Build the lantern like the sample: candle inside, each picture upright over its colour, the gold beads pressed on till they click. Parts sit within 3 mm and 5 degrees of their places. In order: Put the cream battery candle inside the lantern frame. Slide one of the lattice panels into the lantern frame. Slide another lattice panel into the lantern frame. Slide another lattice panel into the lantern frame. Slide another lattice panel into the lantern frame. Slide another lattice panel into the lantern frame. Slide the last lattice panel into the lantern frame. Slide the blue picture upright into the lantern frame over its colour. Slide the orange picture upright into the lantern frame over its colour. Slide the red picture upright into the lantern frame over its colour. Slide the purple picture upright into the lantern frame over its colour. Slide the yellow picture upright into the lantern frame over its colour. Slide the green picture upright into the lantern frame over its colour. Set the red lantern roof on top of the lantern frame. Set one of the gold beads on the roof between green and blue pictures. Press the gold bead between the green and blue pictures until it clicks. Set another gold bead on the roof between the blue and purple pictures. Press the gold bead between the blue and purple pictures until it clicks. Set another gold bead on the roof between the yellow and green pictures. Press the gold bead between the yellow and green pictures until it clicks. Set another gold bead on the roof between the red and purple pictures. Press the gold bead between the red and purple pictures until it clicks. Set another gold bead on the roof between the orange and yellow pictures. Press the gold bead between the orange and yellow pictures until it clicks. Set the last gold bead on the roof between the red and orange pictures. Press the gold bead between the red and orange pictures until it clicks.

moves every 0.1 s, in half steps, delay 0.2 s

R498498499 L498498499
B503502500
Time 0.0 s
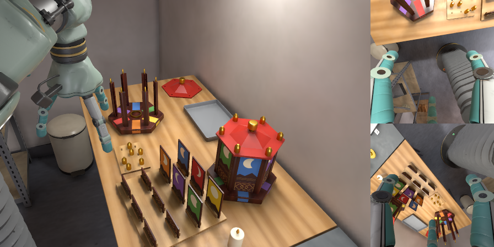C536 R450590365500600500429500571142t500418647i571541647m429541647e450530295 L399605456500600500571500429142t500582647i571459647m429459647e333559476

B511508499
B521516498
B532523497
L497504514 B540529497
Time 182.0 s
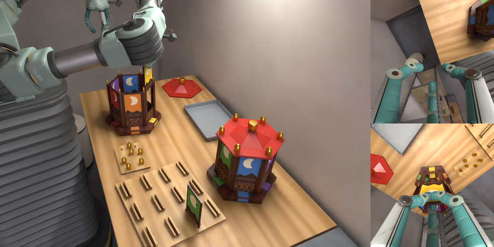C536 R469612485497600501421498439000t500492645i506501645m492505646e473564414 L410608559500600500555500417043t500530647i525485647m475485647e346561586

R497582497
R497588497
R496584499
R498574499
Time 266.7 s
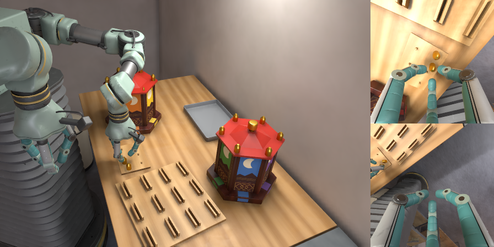C536 R433608357500600500437500423017t500483646i514508647m486509646e370561328 L452668427500600500485500401023t500519647i517490646m483490647e452600497

Lt500499500i499501500m501501500
Lt500490496i488507494m512507494
Lt500499500i498501500m502501500
Lt500493497i492505496m509505496
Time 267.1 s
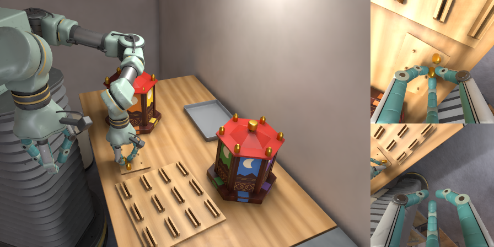C536 R433608357500600500437500423017t500483646i514508647m486509646e370561328 L452671427500600500485500401013t500514646i513492646m487493646e452602497

Lt500486493i482510489m518510489
L499492504t500481489i476514483m524513483
L499480504t500484491i480512486m521511486
L499458504t500486492i482511488m519510488
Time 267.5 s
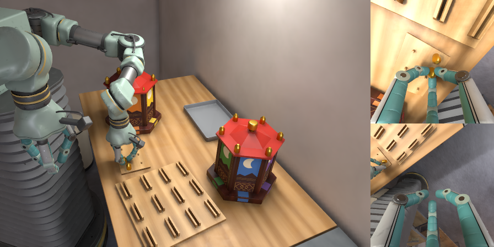C536 R433608357500600500437500423017t500483646i514508647m486509646e370561328 L452671427500600500485500401011t500513645i512493645m488494645e452602497

L500432506i482510489m518510489
L503408520
L511388546
L518378574
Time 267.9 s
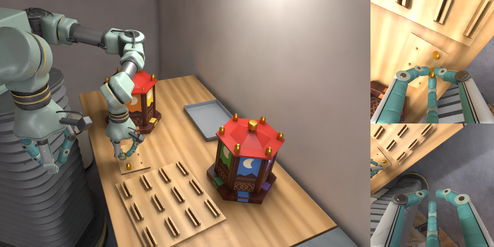C536 R433608357500600500437500423017t500483646i514508647m486509646e370561328 L453662427500600500485500401011t500513645i512493645m488494646e453596498

L522374593
L524376603
L526376605e490422597
L526380610e483426598
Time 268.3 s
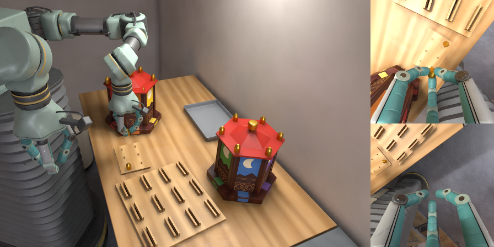C536 R433608358500600500437500423017t500483646i514508647m486509646e370561328 L456643440500600499485499401011t500513645i512493645m488494646e454582511

L526388616e477432598
L529402619e472440600
L529418619e468452599
L525442607e471470585
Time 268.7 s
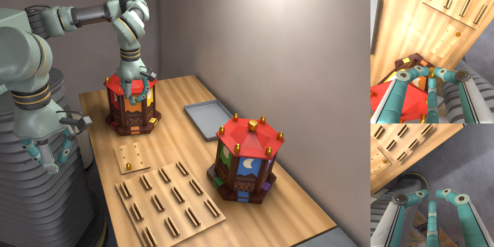C536 R433608357500600500437500423017t500483646i514508647m486509646e370561328 L461625458500600499485499401011t500513645i512493645m488494646e450570528

L520468586
L512492560
L507510532
L502516513503500499500
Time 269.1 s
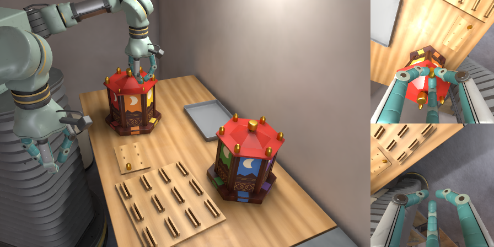C536 R433608358500600500437500423017t500483646i514508647m486509646e370561328 L465618473500600499485499401011t500513645i512493645m488494646e446566541

L499514504
L497508501
hold
hold
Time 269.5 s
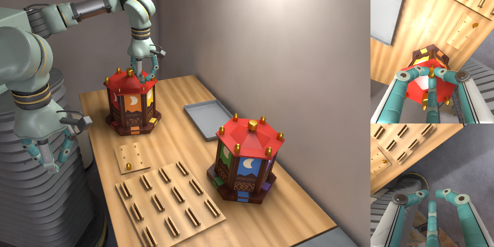C536 R433608358500600500437500423017t500483646i514508647m486509646e370561328 L465620475500600500485500401011t500513645i512493645m488494646e446568543

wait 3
L498498499
hold
L498498499
hold
hold
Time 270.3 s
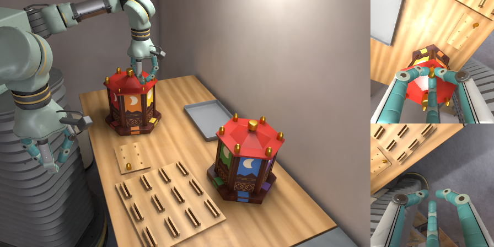C536 R433608358500600500437500423017t500483646i514508647m486509646e370561328 L465621475500600500485500401011t500513645i512493645m488494646e446568542

L497500501
L496504501
L496508501
L496510501
L497510501
L497510501
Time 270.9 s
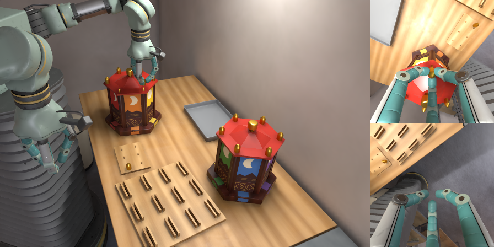C536 R433608358500600500437500423017t500483646i514508647m486509646e370561328 L465622475500600500485500401011t500513645i512493645m488494646e446569542

L497510501
L497510501
L497510501
L497510501
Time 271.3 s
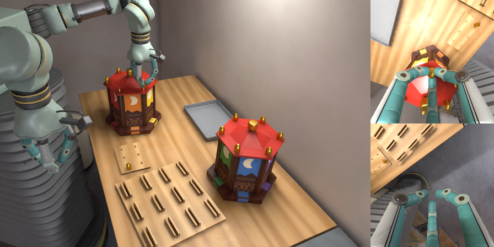C536 R433608358500600500437500423017t500483646i514508647m486509646e370561328 L465624474500600500485500401011t500513645i512493645m488494646e446570542

L497510501
L497510501
L497508501
hold
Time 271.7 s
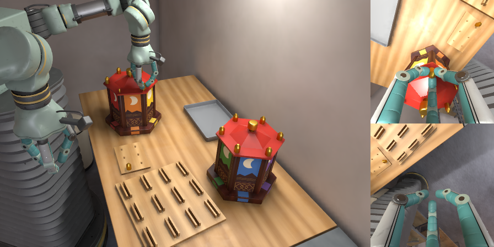C536 R433608358500600500437500423017t500483646i514508647m486509646e370561328 L465626474500600500485500401011t500513645i512493645m488494646e447571542

L497502501
hold
hold
hold
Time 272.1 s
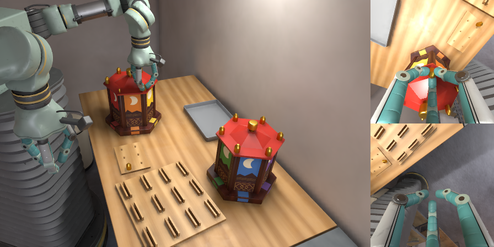C536 R433608358500600500437500423017t500483646i514508647m486509646e370561328 L465627475500600500485500401011t500513645i512493645m488493646e447572542

Lt500493497i491506495m510505495
Lt500501500i499500500m501500500
Lt500502500i501499500m499499500
Lt500503500i502499500m498499500
Lt500503500i502499500m497499500
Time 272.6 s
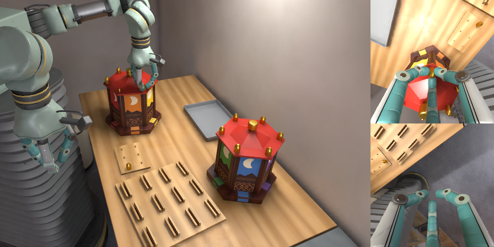C536 R433608358500600500437500423017t500483646i514508647m486509646e370561328 L465627475500600500485500401013t500514646i513492646m488493646e447572542

hold
Lm498499500
Lt500502500m498499500
L499490502i501499500m498499500
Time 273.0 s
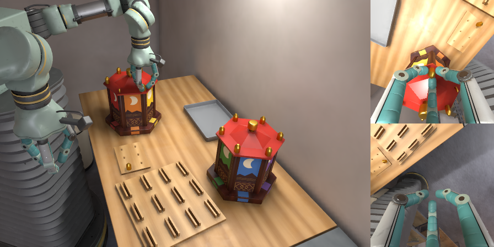C536 R433608358500600500437500423017t500483646i514508647m486509646e370561328 L465627474500600500485500401020t500517646i515491646m484491646e447572542

L499480502498500499500t500502500i502499500m498499500
L499470502t500497501i497502501m504502501
L499466502m504502501
L499470504m504502500
Lt500495500i495503499m506503499
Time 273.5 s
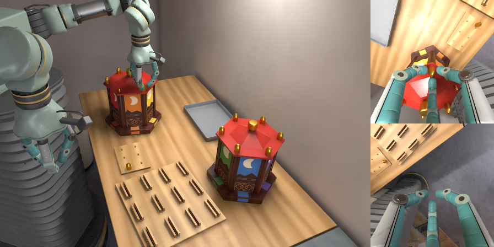C536 R433608358500600500437500423017t500483646i514508647m486509646e370561328 L465623475501600500485500401018t500517647i515491647m485492647e446570543

L499494502t500495500i495503500
L497508501t500495500i495503500m505503500
L497518501t500495500i496503500m504502500
L497526501t500495500i495503499m504502500
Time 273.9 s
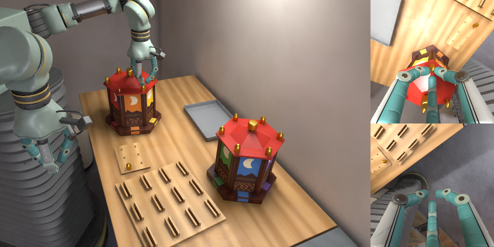C536 R433608358500600500437500423017t500483646i514508647m486509646e370561328 L465622475501600500485500401006t500511647i510494647m490494646e446569543

L499524502t500495500i495503500m505503500
L497526501t500494497i492505496m508505496
L499528502i492505495m508505495
L499528502
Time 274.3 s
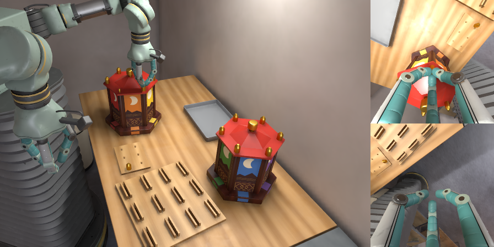C536 R433608358500600500437500423017t500483646i514508647m486509646e370561328 L465624475501600499485499401003t500508647i508495648m491495648e446570543

hold
hold
hold
L499510504
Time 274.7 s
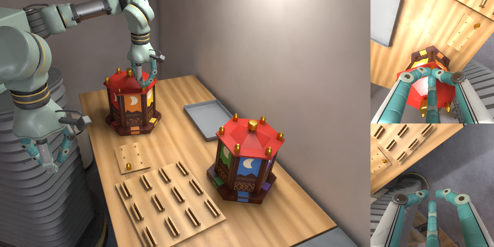C536 R433608358500600500437500423017t500483646i514508647m486509646e370561328 L465624475501600499485500401003t500507646i508494647m491494647e446570543

L499494502
L498468499499502502500
L496444494499504502500t500497499i494504497m507504497
L491444471500516500500t500499500i499500500m502501499
L486466444500528500500t500507501i506496502m494496501
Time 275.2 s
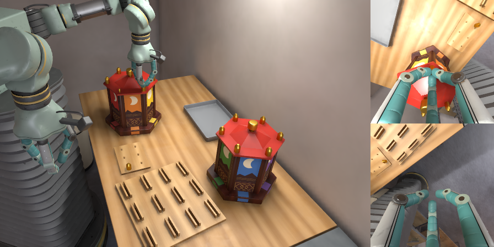C536 R434609358500600500437500423017t500483646i514508647m486509646e370561328 L466622474500600500485500401000t500506645i505497645m493496646e446568542

L482508410500546500500t500515500i513492500m488493500
L482544387500558500500t500514500i512494500
L480576374502564501500i509495500
L479594369502566501500m497498500
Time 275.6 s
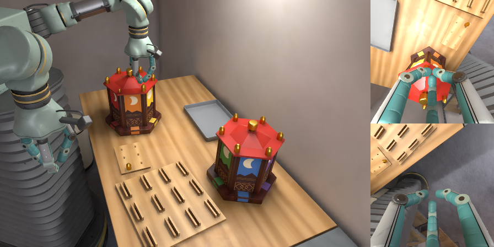C536 R433608358500600500437500423017t500483646i514508647m486509646e370561328 L463619462500600500464500407020t500518646i515491646m484491646e449566531

L479604371500566500500
L476608372500566500500
L477608375497566501500
L478608379499562502500
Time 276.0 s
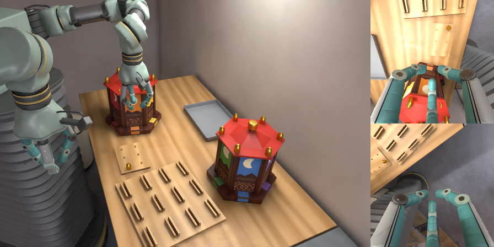C536 R433608357500600500437500422017t500483646i514508647m486509646e370561328 L461636441499600501432500426028t500522646i519489647m481489646e453573510

L483600400498552499500
L485590424498540499500e490568417
L490572456498524499500
L494554481
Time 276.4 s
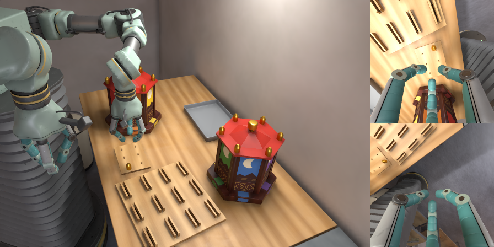C536 R433608357500600500437500423017t500483646i514508647m486509646e370561328 L458653423499600502413500451028t500522646i519489647m481489646e452584492

L499532497
L499518502
hold
hold
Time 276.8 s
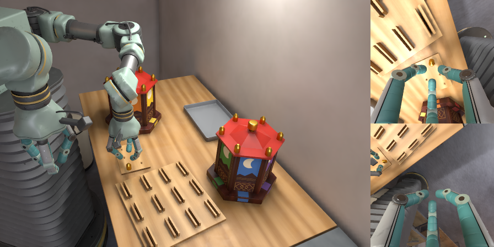C536 R433608358500600500437500423017t500483646i514508647m486509646e370561328 L457660420499600501410500455028t500522646i519489647m481489646e451589489

hold
hold
hold
hold
hold
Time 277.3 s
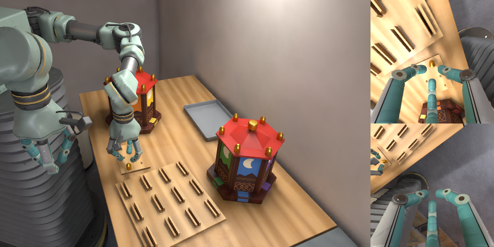C536 R433608357500600500437500423017t500483646i514508647m486509646e370561328 L457661420499600501411500455028t500522646i519489647m481489646e451590489

L498496506
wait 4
L499508502
L497522501499500497500
L497540501
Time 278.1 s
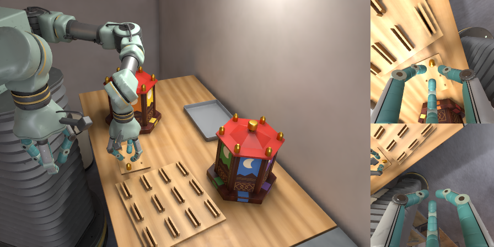C536 R433608357500600500437500423017t500483646i514508647m486509646e370561328 L457661420499600501411500455028t500522646i519489647m481489646e451589489

L498548499497500497500t500497500i496502500m503502500
L499546502t500496500i495503500m504502500
L499538502t500496500m504502500
L499522504t500496500i496503500m504503500
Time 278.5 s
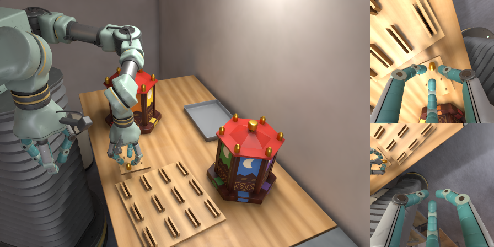C536 R433608357500600500437500423017t500483646i514508647m486509646e370561328 L457668420500600500411500455023t500519646i517490647m483490647e451594489

Lt500497499i495503498m504503498
Lt500486493i481511488m518511489
Lt500498499i495503498m504502498
L499498502t500491496i488507493m511506494
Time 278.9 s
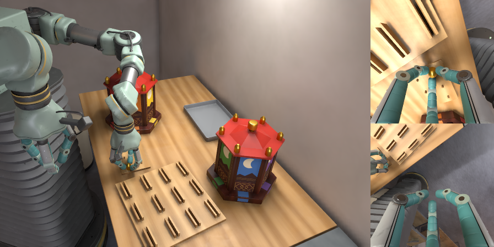C536 R433608357500600500437500423017t500483646i514508647m486509646e370561328 L457671420501600500411500455015t500516646i513493646m487493646e451596489

Lt500484492i480512487m520511488
Lt500479488i474515481m525514482
L497490501t500481489i476514482m524513483
L497480501t500482490i478513484m522512485
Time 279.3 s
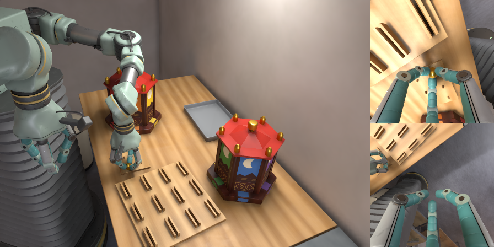C536 R433608357500600500437500423017t500483646i514508647m486509646e370561328 L457671420501600500411500455011t500514645i511494645m488494645e451596489

L496458505t500483491i479513485m521511486
L497432509
L492406529t500484491i480512486m520511487
L487388555
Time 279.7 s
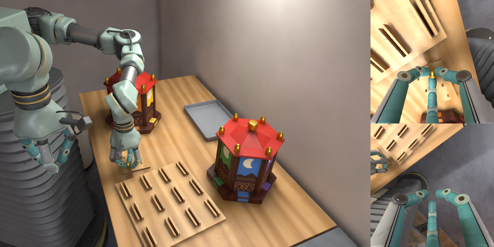C536 R433608357500600500437500423017t500483646i514508647m486509646e370561328 L457668420501600500411500455011t500514645i511494645m488494645e451593490

L479380582
L474378601t500483491i479513485m521512486e507424598
L470380611t500481489i476515482m524513483e500428604
L469382614501500503500t500478487i474516479m526515480e493432606
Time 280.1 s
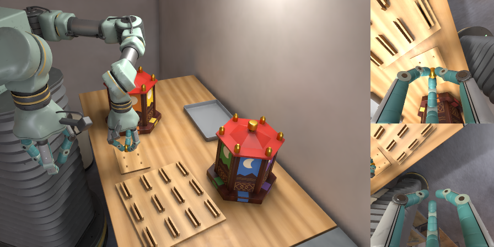C536 R433608357500600500437500423017t500483646i514508647m486509646e370561328 L455650429501600499411501455011t500514645i511494645m488494645e453580501

L469382614t500477486i472517478m527515479
L468384616
L468396618i473516478
L468412618
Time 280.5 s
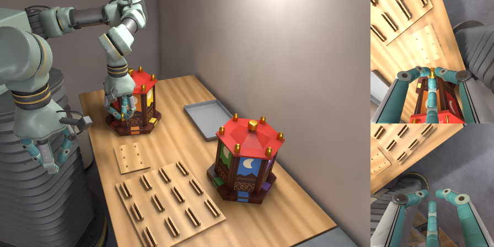C536 R433608358500600500437500423017t500483646i514508647m486509646e370561328 L450629449500600499411500455010t500514645i511494645m489494645e451568520

L469438608
L476466589
L482492562
L490512533
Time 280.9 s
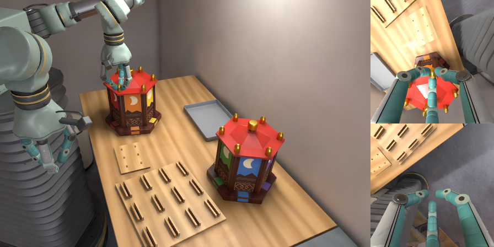C536 R433608358500600500437500423017t500483646i514508647m486509646e370561328 L445618467500600499411500455010t500514645i511494645m489494645e446562537

L495518513t500478487i474517479m526515480
L499516504
hold
hold
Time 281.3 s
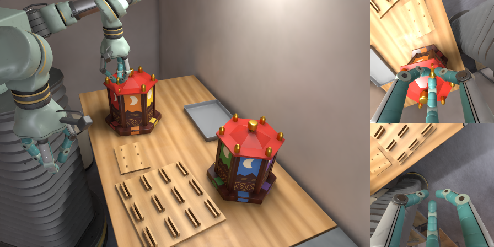C536 R433608358500600500437500423017t500483646i514508647m486509646e370561328 L444619471500600500411500455010t500514645i511494645m488494645e445563541

hold
hold
L497498501
hold
L496500499
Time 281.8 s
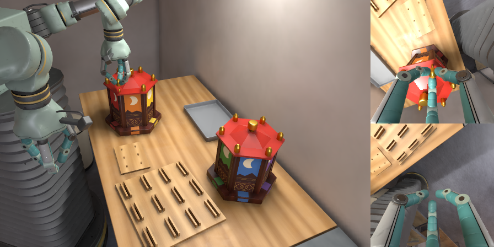C536 R433608358500600500437500423017t500483646i514508647m486509646e370561328 L445620471500600500411500455010t500514645i511494645m489494645e445563541

hold
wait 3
L499502502
L499506502
L499508502
